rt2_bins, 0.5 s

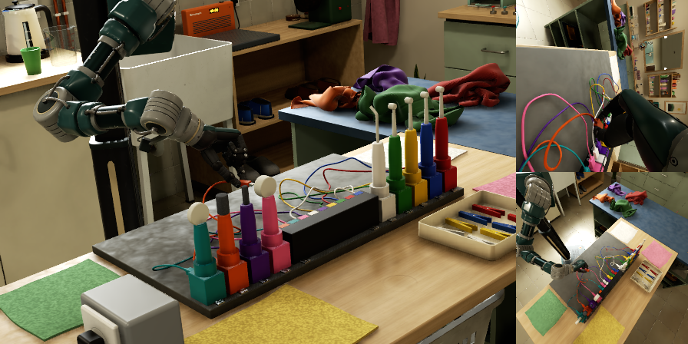R 213 -511 122, 47 -32 -82, 57 82 0, 5, tips 15 32 124, 16 59 125, 7 45 62, -10 43 56, -22 42 51. Base. Camera 156 -2103 710, 6 94 -34, 99 -9 -8

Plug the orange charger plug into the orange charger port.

0 143 53 100 136 122 72 255 128 134 125 129 122 125 128 128 128 128 128 128 128 128 128 128 128 128
